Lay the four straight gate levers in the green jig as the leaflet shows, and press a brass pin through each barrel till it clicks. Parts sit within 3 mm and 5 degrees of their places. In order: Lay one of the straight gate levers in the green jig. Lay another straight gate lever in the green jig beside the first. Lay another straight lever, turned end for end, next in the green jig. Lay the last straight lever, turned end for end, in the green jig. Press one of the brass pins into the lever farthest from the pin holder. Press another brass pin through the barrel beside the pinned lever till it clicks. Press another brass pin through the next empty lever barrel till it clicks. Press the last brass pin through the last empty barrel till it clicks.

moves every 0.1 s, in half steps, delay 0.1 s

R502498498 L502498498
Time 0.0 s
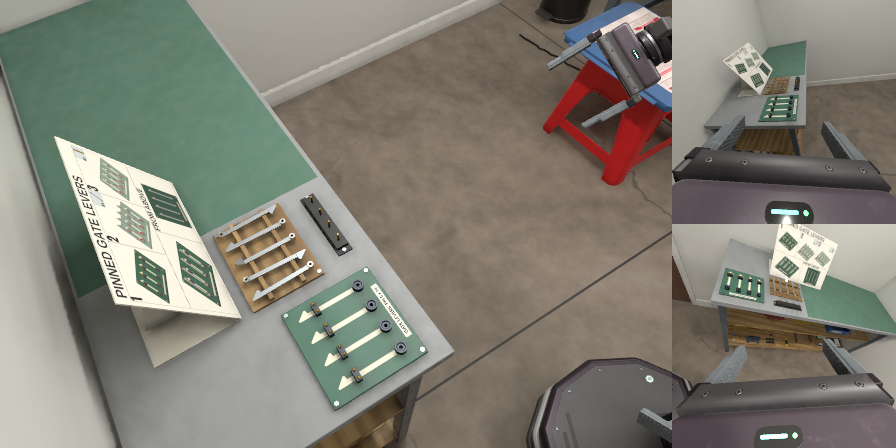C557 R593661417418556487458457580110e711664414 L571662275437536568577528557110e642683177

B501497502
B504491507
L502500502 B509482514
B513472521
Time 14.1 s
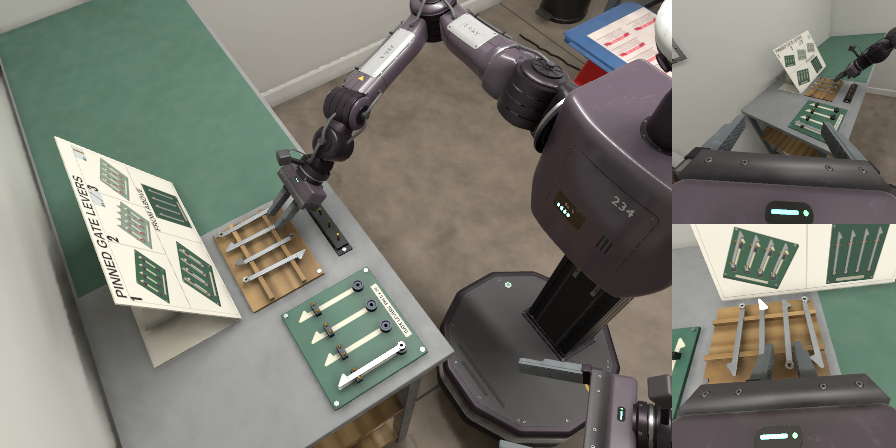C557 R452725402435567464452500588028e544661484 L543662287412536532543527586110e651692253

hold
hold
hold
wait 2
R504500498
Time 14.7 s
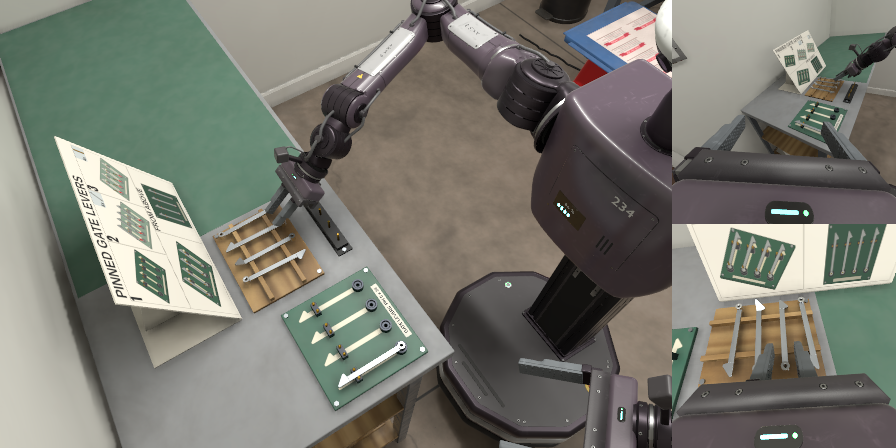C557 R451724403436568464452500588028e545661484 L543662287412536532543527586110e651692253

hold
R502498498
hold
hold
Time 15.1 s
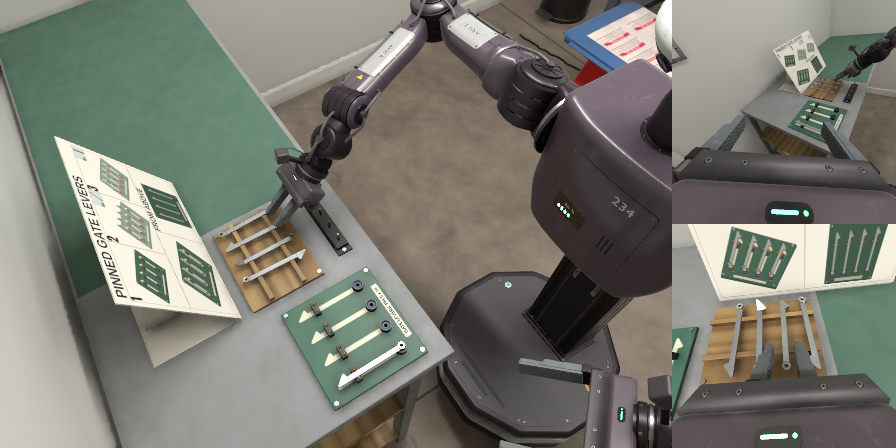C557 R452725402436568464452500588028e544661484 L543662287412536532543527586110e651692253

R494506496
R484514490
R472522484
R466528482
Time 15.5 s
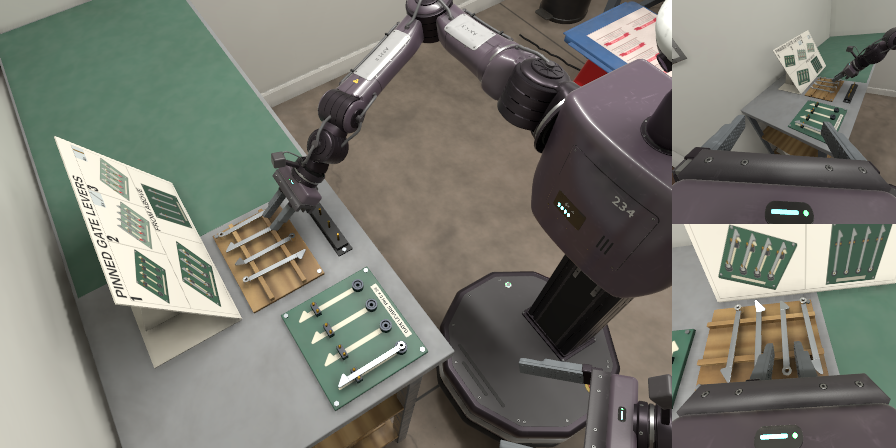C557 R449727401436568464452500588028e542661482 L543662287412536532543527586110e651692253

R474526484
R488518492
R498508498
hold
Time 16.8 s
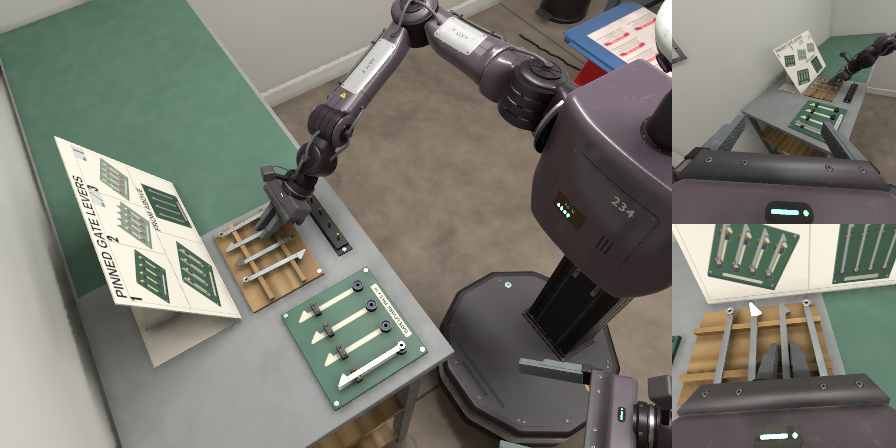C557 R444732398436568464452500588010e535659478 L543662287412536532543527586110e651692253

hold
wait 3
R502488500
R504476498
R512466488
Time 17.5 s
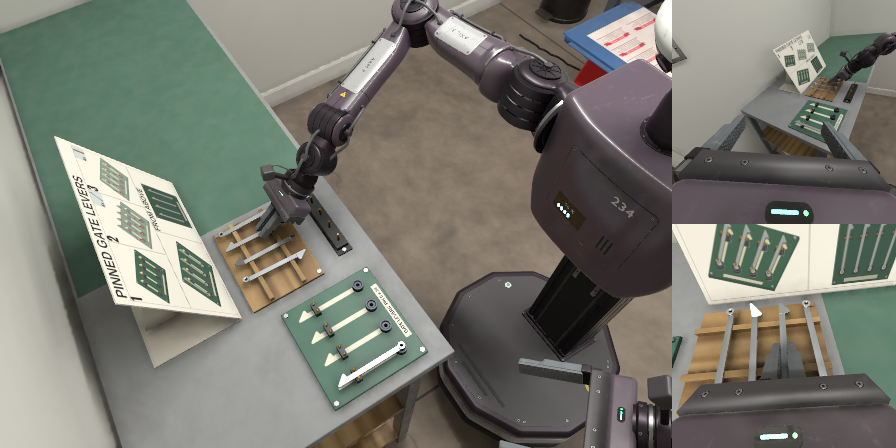C557 R444731398436568464452500588009e535659478 L543662287412536532543527586110e651692253

R526464474
R544474450
R560488430
R568498420
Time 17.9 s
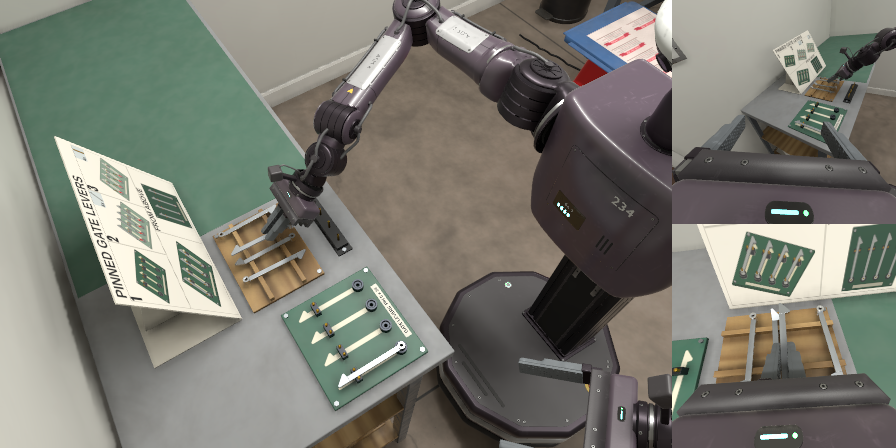C557 R450725390436568464452500588009e535658478 L543662287412536532543528586110e651692253

R570498418
R570500420500498500500e454482456
R570500422e448476446
R570498422
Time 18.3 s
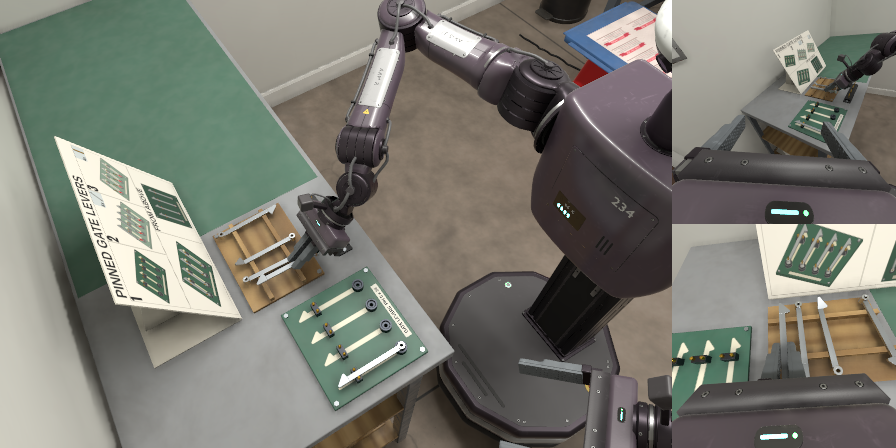C557 R465725372436568464451500587009e527656471 L543662287412536532543527586110e651692253

R570500422
R570500422
R570498420500498500500
R570498420
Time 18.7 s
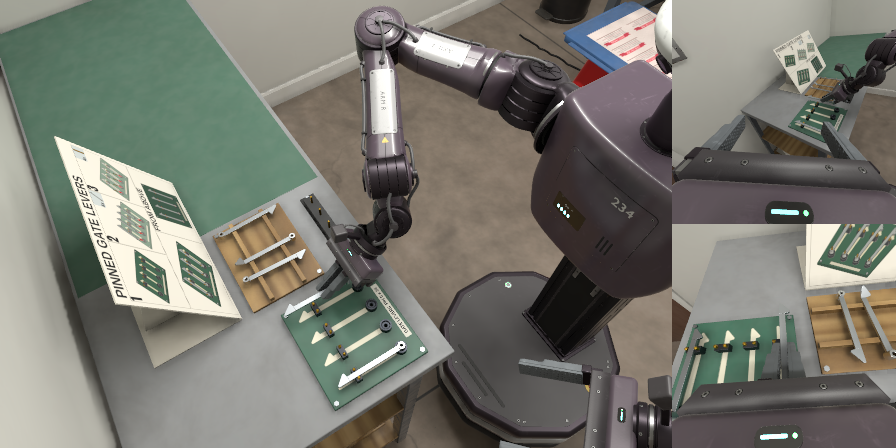C557 R481725355436568464451500587009e514652455 L543662287412536532543527586110e651692253

R568500422e456490366
R562504430e470492370
R552506442
R534510466
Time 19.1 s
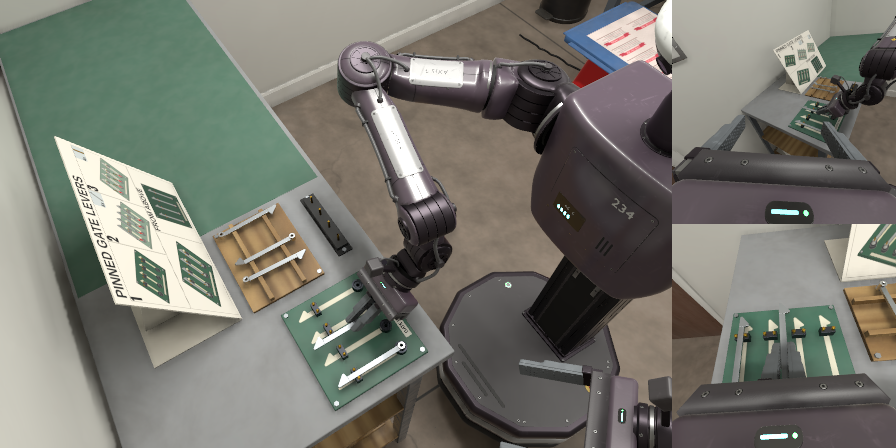C557 R494726338436568463450500587009e505650428 L543662287412536532543527586110e651692253

R516512486
hold
hold
hold
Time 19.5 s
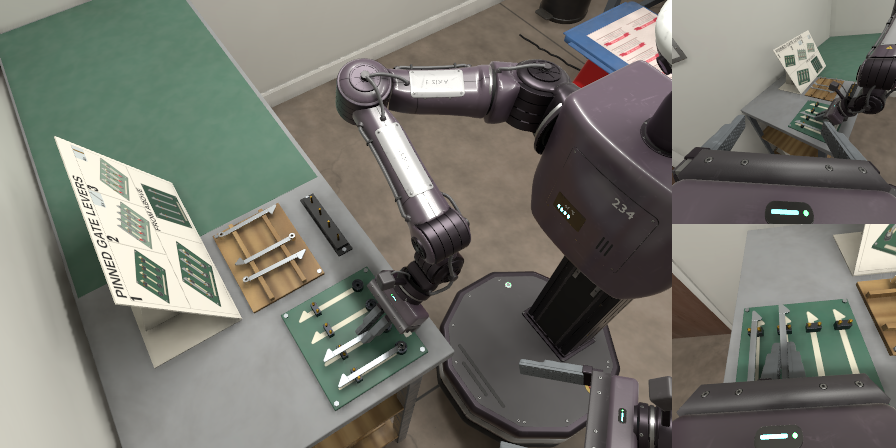C557 R497728335436568464451500587009e504652418 L543662287412536532543527586110e651692253

R502500502
hold
R502504502
R502508502
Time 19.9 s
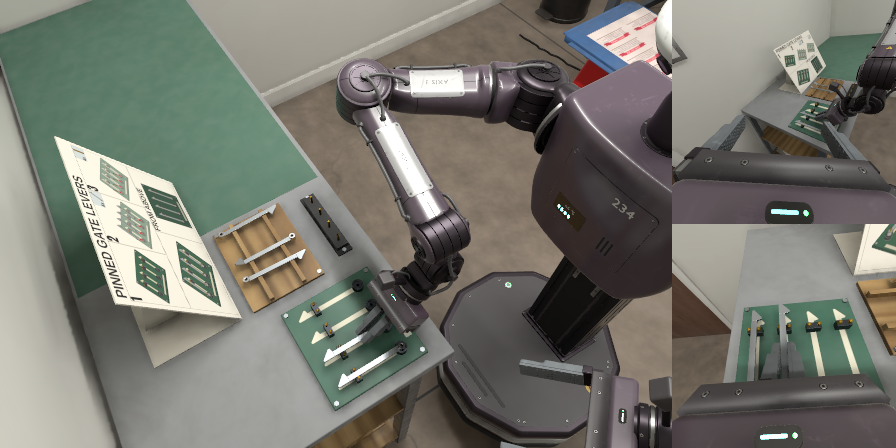C557 R497728334436568464451500587009e504652418 L543662287412536532543527586110e651692253

R502510504
R500510504
R502510502
R502506502500500500515
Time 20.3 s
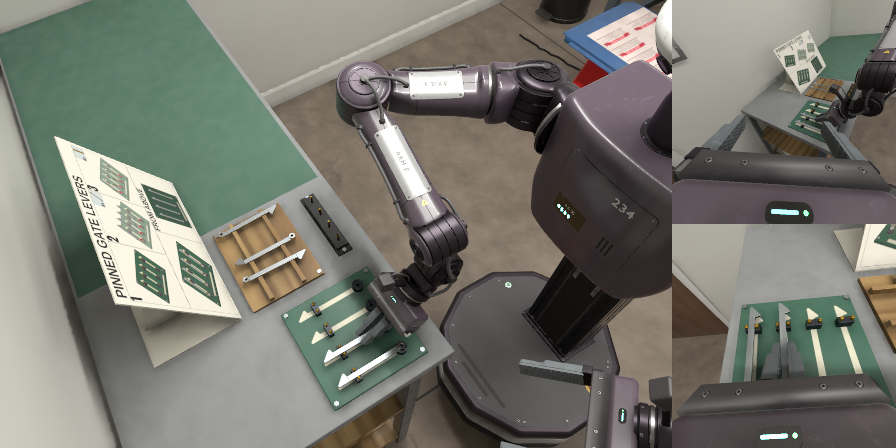C557 R497731335436568464451500587009e504653418 L543662287412536532543527586110e651692253

R502504502
hold
hold
hold
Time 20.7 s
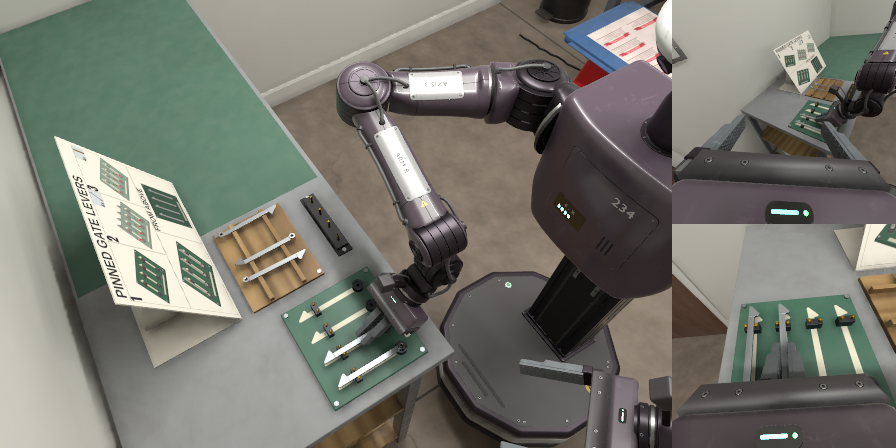C557 R497731335436567464451500587009e504654418 L543662287412536532543527586110e651692253

hold
hold
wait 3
R500498504
hold
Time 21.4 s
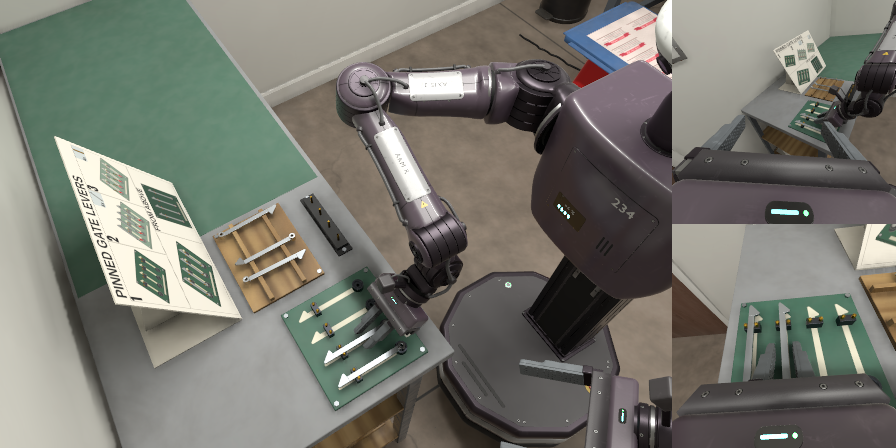C557 R497732335436568464451500587024e504654418 L543662287412536532543527586110e651692253

hold
hold
R500484502
R496470506502500498504
R480466522504500492500
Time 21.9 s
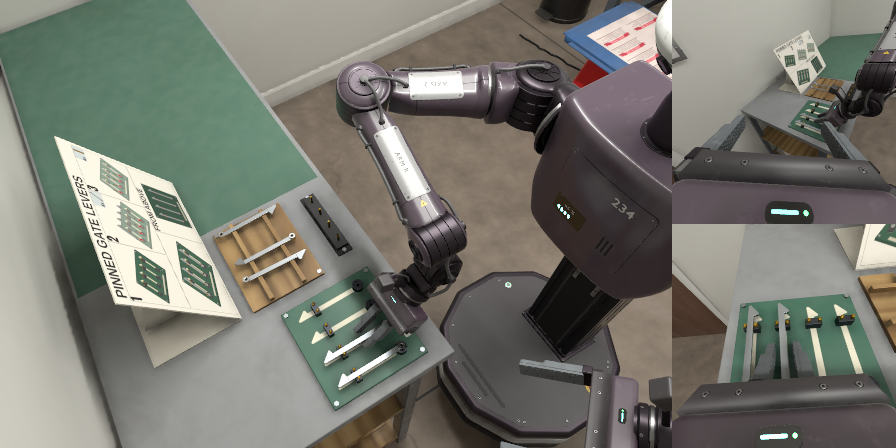C557 R497731335436568464451500587024e504653419 L543662287412536532543527586110e651692253

R460472540508500486500
R440484558512502478500
R426496570516502470500
R420502574518502468500
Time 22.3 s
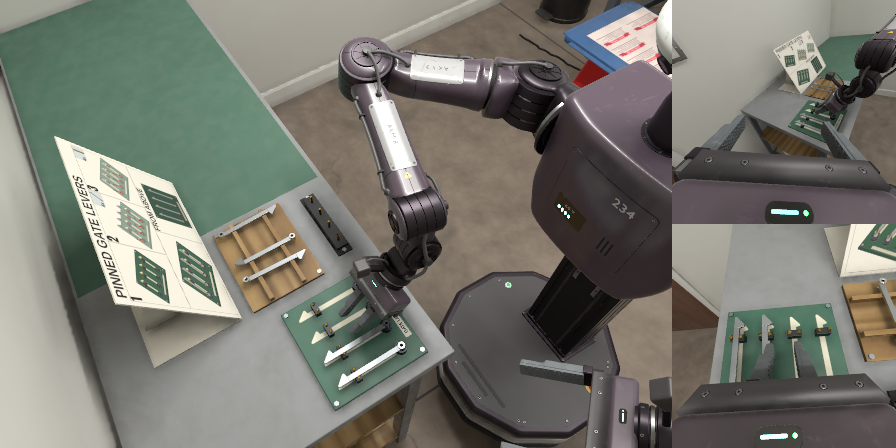C557 R489725343443576469451500587028e506650432 L543662287412536532543527586110e651692253

R422502574518502468500e514494542
R424500572516502470500e510490524
R424500572516502470500e504488506
R424502574518502470500
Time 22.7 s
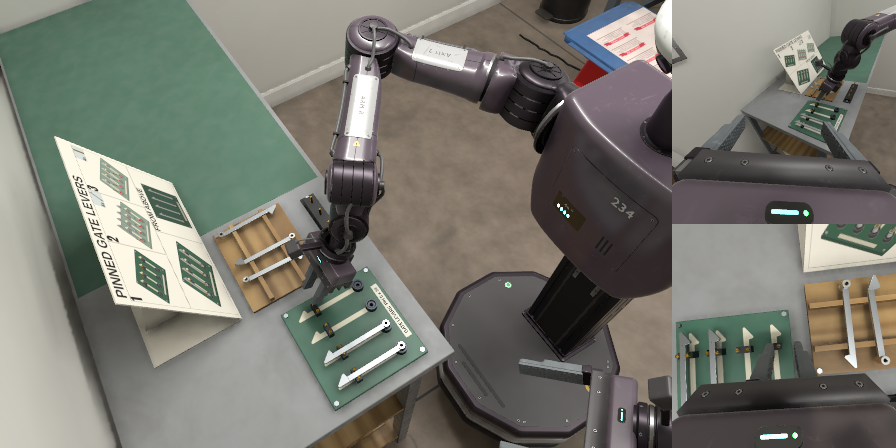C557 R471726358463591480452500588028e510648444 L543662287412536532543527586110e651692253

R426502572516502470500e490484464
R438500560514502474500e490474454
R452496546510500480500e492470450
R474496528506500490500e496480466
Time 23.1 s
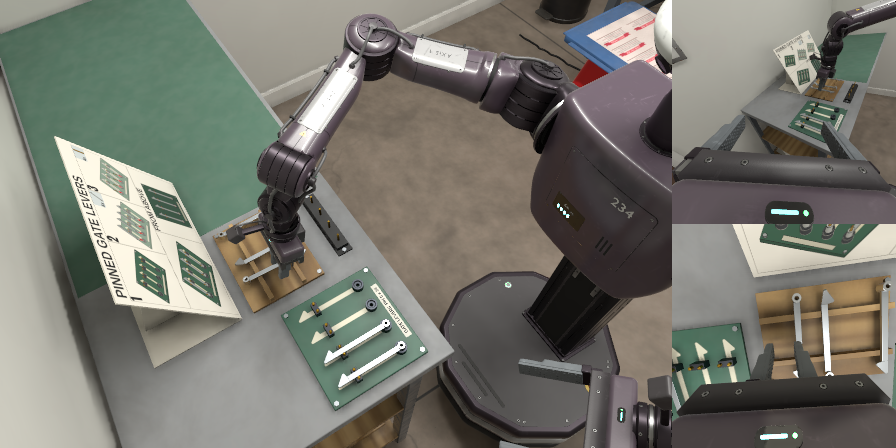C557 R455726373485598492454500589028e508644438 L543662287412536532543527586110e651692253

hold
hold
hold
hold
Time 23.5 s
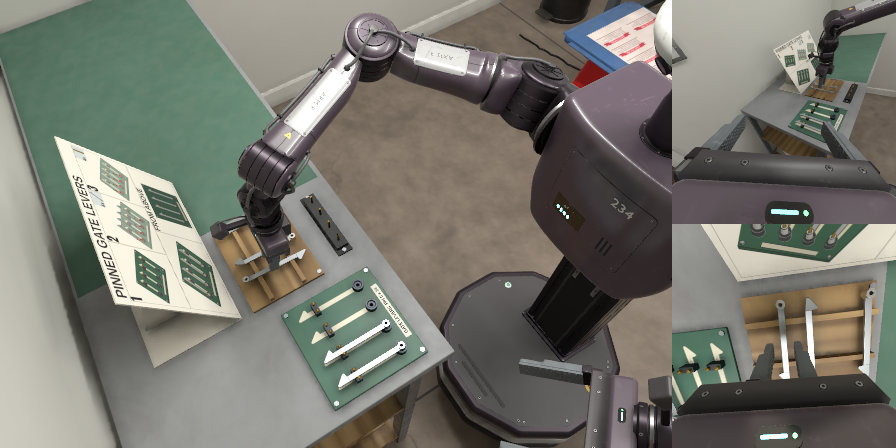C557 R452726377489599494453500588028e508642435 L543662287412536532543527586110e651692253

hold
R502500500
R502500500
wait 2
R502508502
R502518502
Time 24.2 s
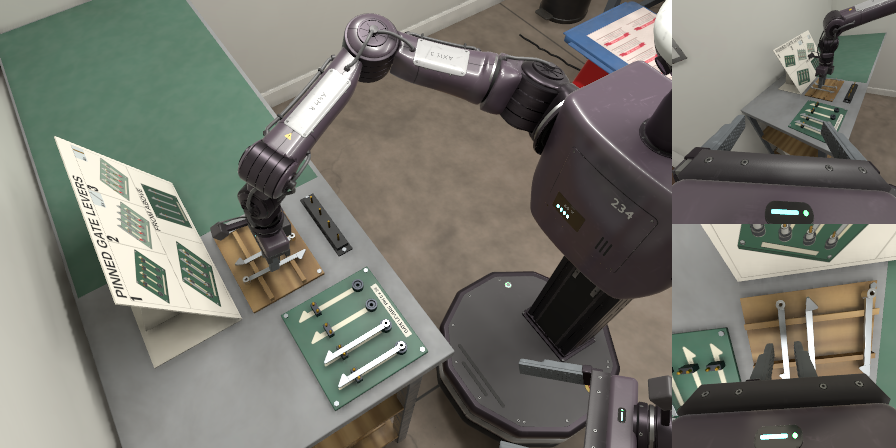C557 R452726377489599494454500589028e508642435 L543662287412536532543527586110e651692253

R502528502
R500532500500500500500
R502526500
R502514500
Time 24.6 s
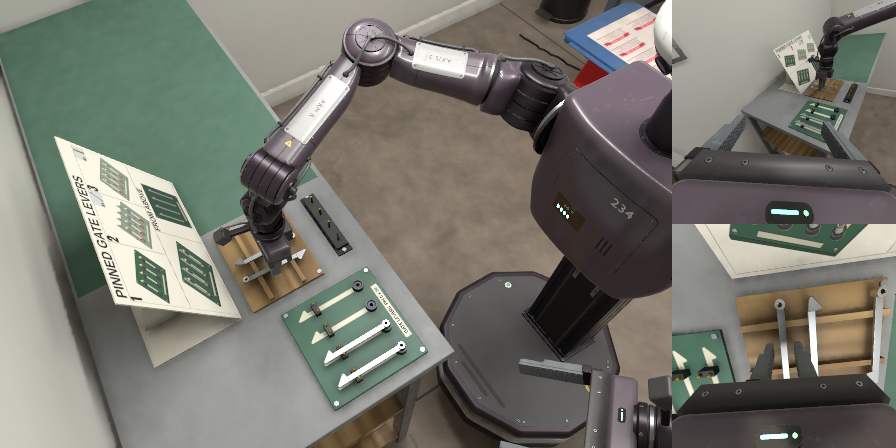C557 R452732377489599494454500589028e507644434 L543662287412536532543527586110e651692253

hold
hold
R502498502500500500472
hold
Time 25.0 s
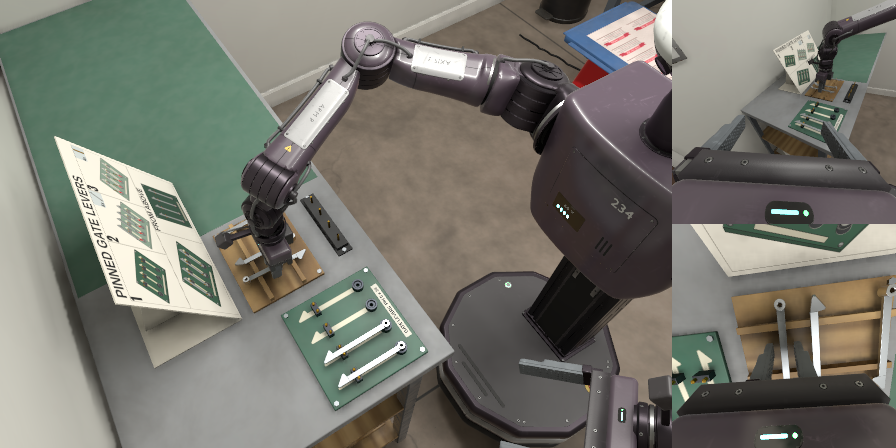C557 R452734377489599494453500589028e507645434 L543662287412536532543527586110e651692253

hold
hold
hold
hold
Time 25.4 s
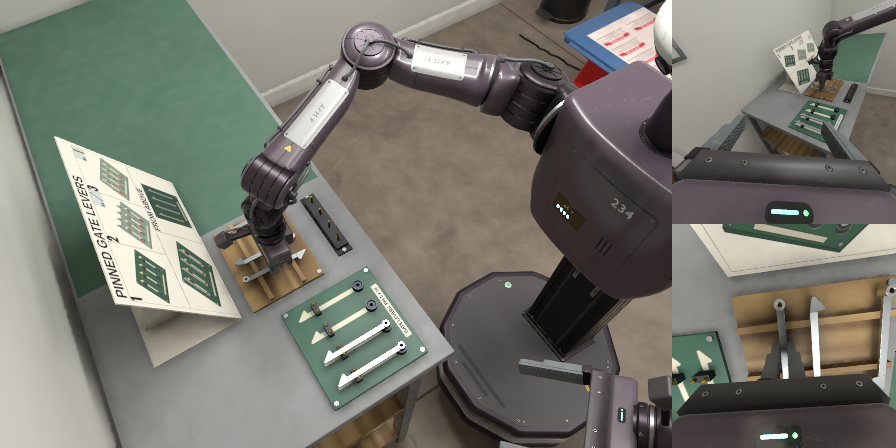C557 R452734377489599494453500589009e507645434 L543662287412536532543527586110e651692253

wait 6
R504486502
R504472500500502500500
R506460498500510500500
R510456494500522500500
R520468486500544500500e500484486
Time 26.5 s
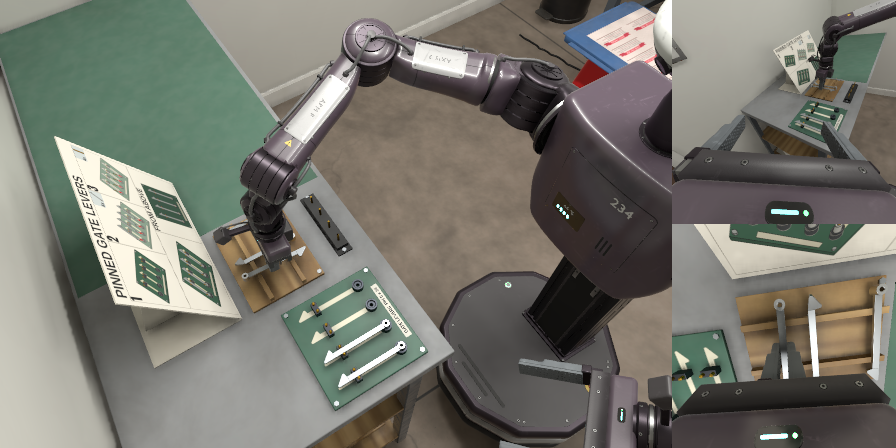C557 R452729376489599495456500590009e508643434 L543662287412536532543527586110e651692253

R528484478500566500500e498482474
R532494474500578500500e498480466
R536500474500582500500e498484462
R536500474500582500500e498486458
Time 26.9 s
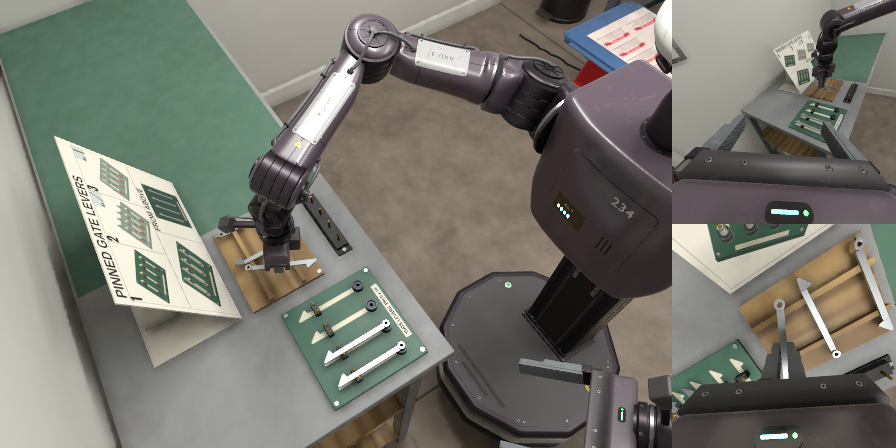C557 R457725372488599500500500600009e508639431 L543662287412536532543527586110e651692253

R538500476500584500500e500482456
R538498474500584500500e500486456
R536498474500584500500e502486456
R538500474500584500500e504484452
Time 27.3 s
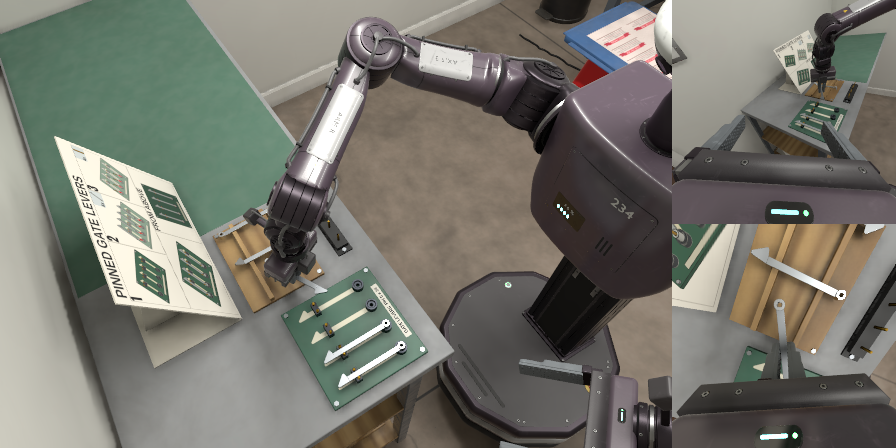C557 R465725366490599507559500581009e508636423 L543662287412536532543527586110e651692253

R538498474500584500500e504488456
R538498474500584500500e504492460
R538498474500584500500e504494462
R538498472500584500500e504496468
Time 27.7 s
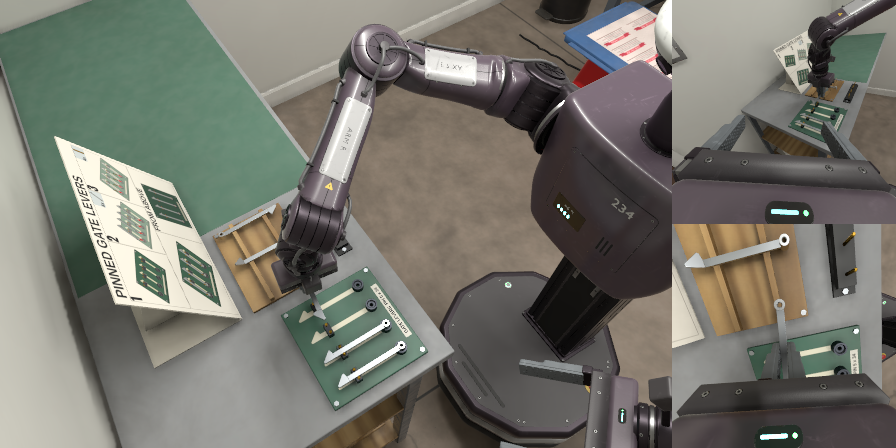C557 R473725360496599512595500530009e509633414 L543662287412536532543527586110e651692253

R536500472498586500500e504496472
R538500472498586500500e502502478
R538498472500584500500e502502482
R538500472500584500500e500504486
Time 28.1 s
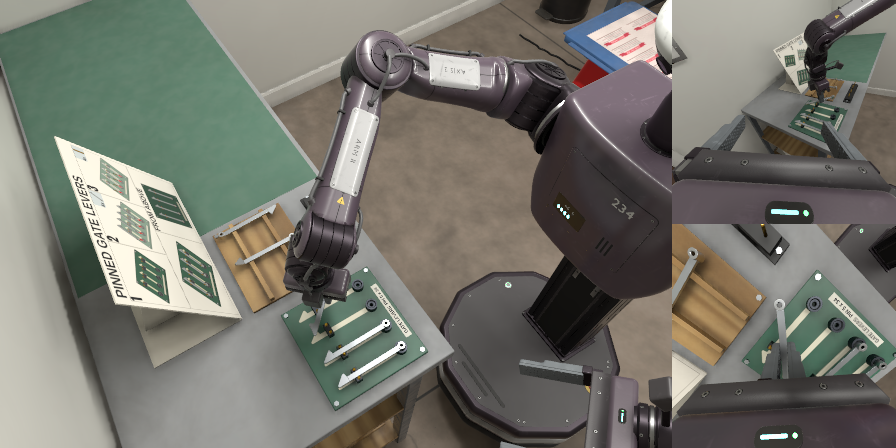C557 R481725353504599511594500467009e509632409 L543662287412536532543527586110e651692253

R536502472500580500500e500504490
R530508478500568500500e498508492
R522516484498550500500e496514496
R512520492498528500500
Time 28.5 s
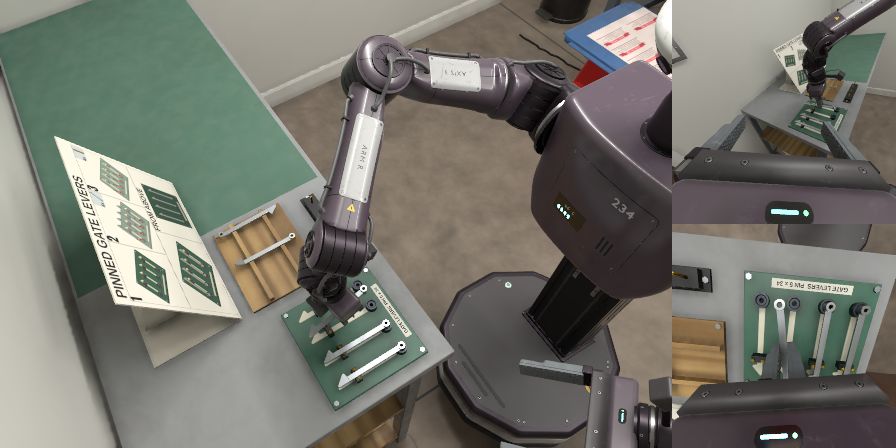C557 R489726347509599508560501420009e509632407 L543662287412536532543527586110e651692253

R504518500
R500508502500502500500
hold
hold
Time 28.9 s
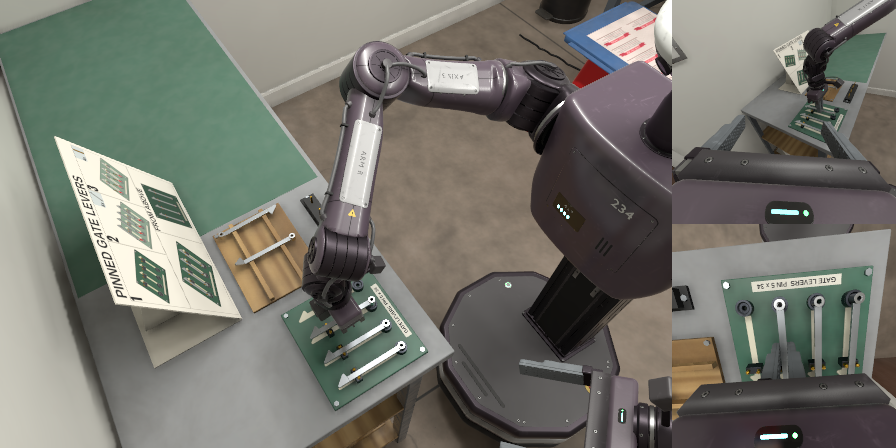C557 R490730345510599506550500413009e509635407 L543662287412536532543527586110e651692253

hold
hold
hold
R500500504
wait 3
R502502502
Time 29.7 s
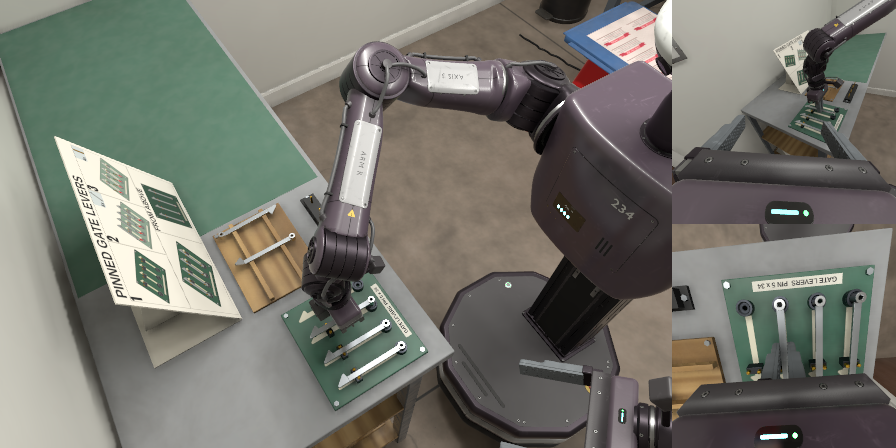C557 R490730346510599506550500413009e509635407 L543662287412536532543527586110e651692253

R500508504
R500510504
R500510504
R502508502
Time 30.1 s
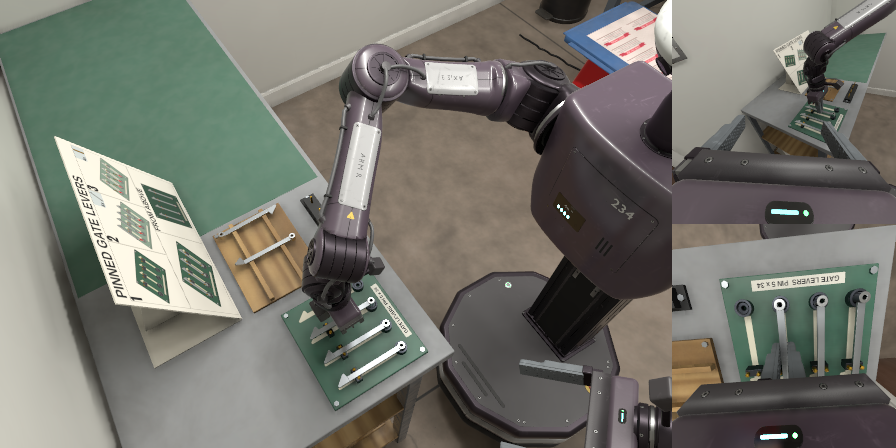C557 R490732346511599506550500413009e508636407 L543662287412536532543527586110e651692253

R502506502500500500515
hold
R500500504
hold
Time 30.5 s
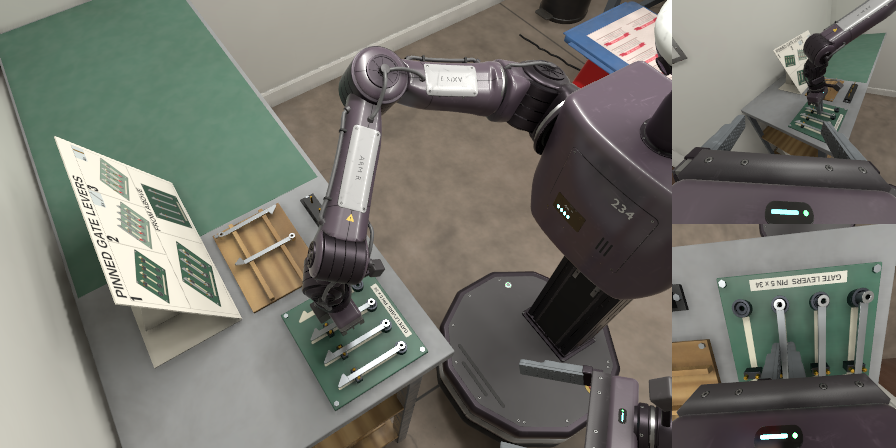C557 R490733346511599506550500413009e508637407 L543662287412536532543527586110e651692253

hold
hold
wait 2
R500486502
R498472506498500502504
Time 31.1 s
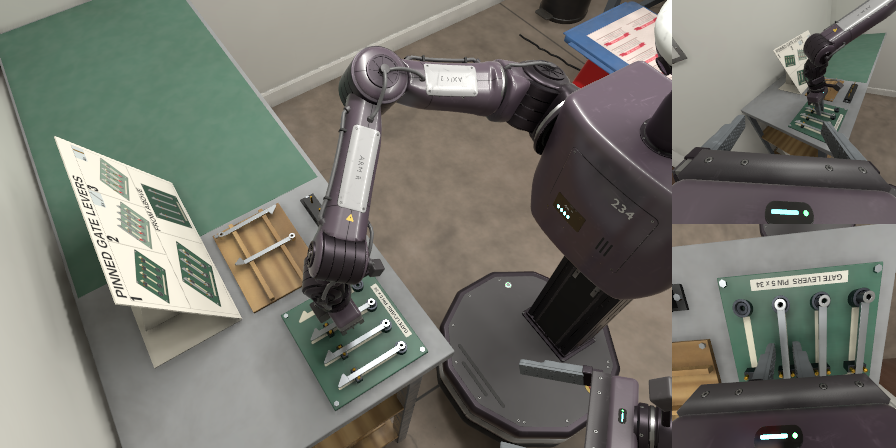C557 R490733346511599506550500413024e508637407 L543662287412536532543527586110e651692253

R484464522
R466466542498500504500
R444480560496500506500
R432494574496498506500e500494550
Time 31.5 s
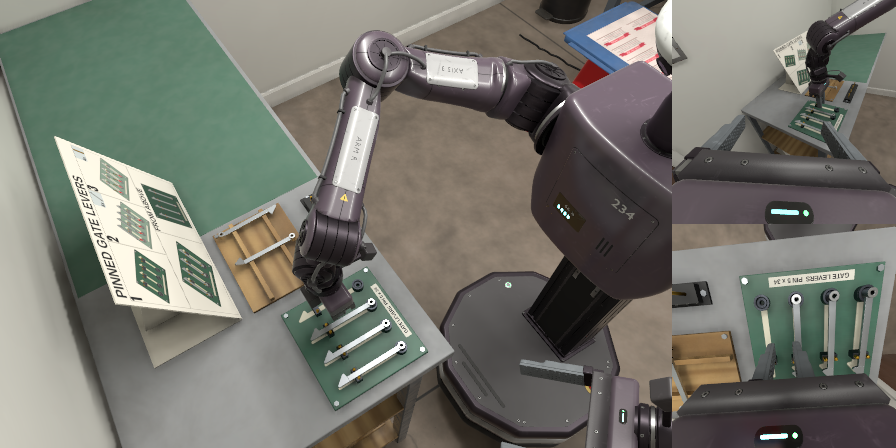C557 R484726352508600505550500413026e509633412 L543662287412536532543527586110e651692253

R426500580496498508500e502496548
R426500580496498508500e502500546
R428498580496498508500e502504544
R428498578496500508500e504504540
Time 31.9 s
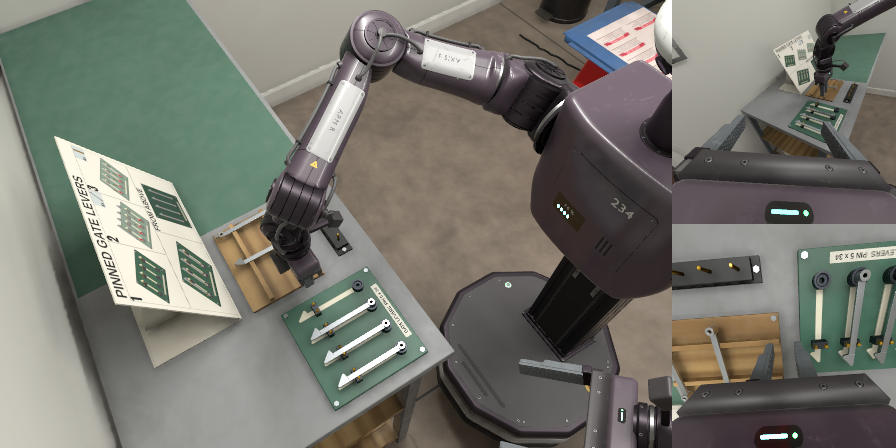C557 R468726369503600502551500414028e509633423 L543662287412536532543527586110e651692253

R428500578494500508500e500516538
R426498580496498508500e498526534
R426498580496498510500e498522526
R428500578496498510500e498524522
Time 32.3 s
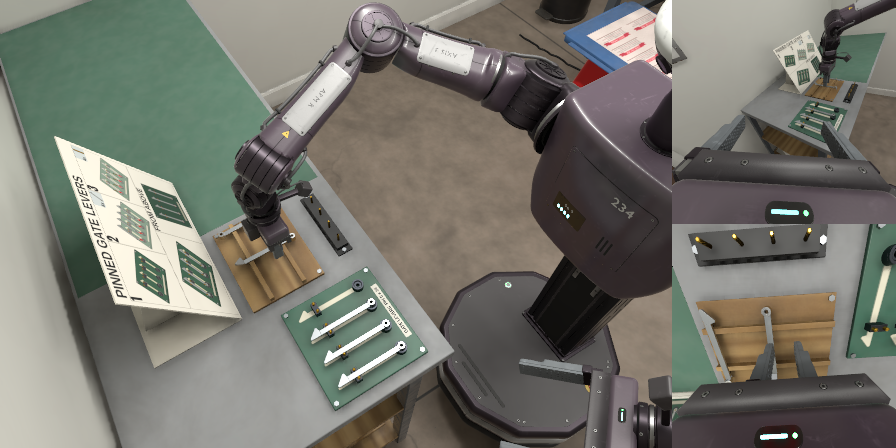C557 R451726386497600498552500414028e509636433 L543662287412536532543527586110e651692253

R430498576496500508500e496524512
R434498572496500508500e494528506
R448498556
R468500538498500504500
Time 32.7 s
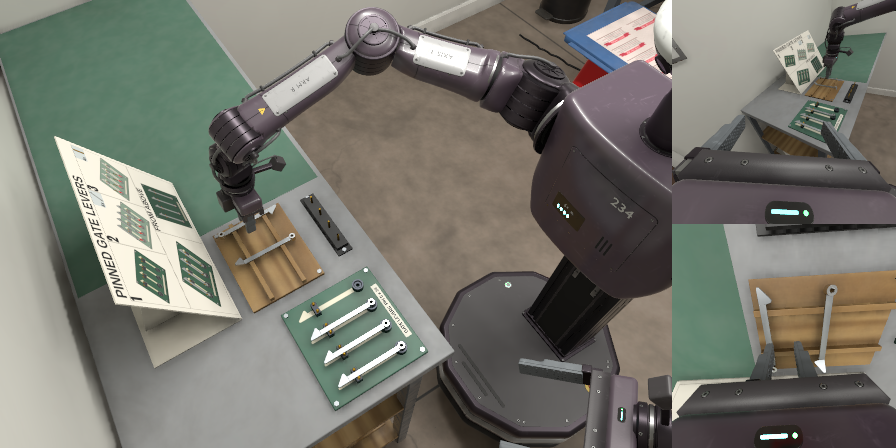C557 R436726402491599494552500415028e509641437 L543662287412536532543527586110e651692253

R486498518
hold
hold
R502498498
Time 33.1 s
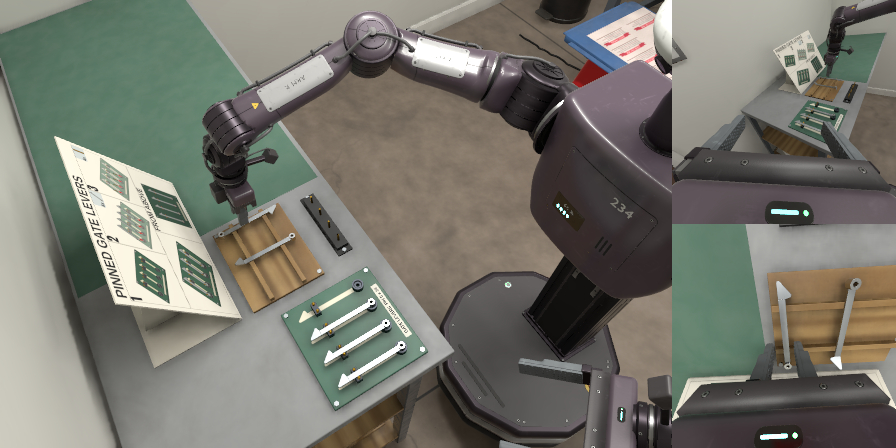C557 R433726406490599494552500415028e509642437 L543662287412536532543527586110e651692253

hold
hold
R506506502
R508516502
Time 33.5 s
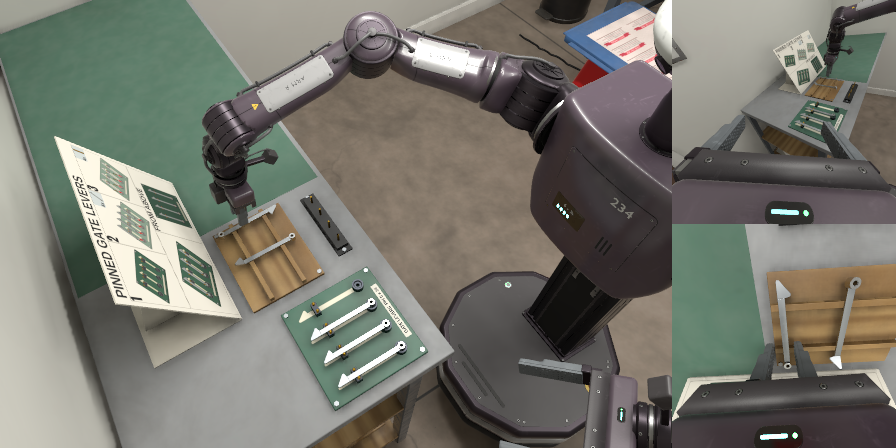C557 R433726405490599494552500415028e508642437 L543662287412536532543527586110e651692253

R510528504
R510534506e498526510
R508526504e496526504
R504514502
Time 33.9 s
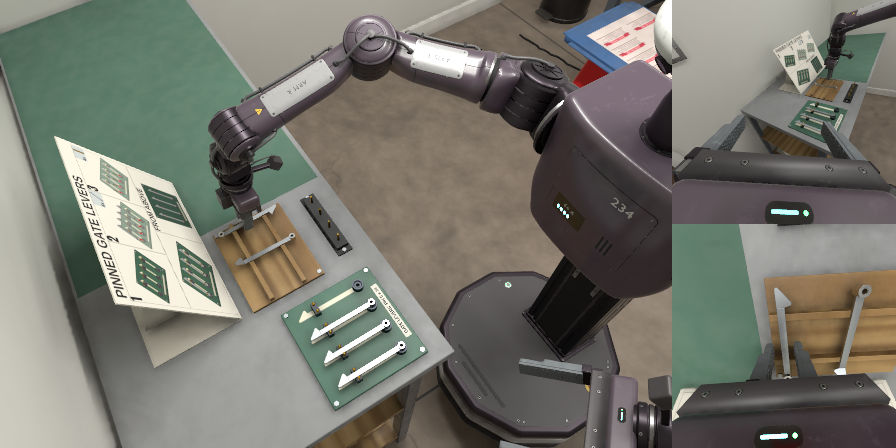C557 R434733406490599494552500415028e508645439 L543662287412536532543527586110e651692253

hold
hold
R502498500500500500472
hold
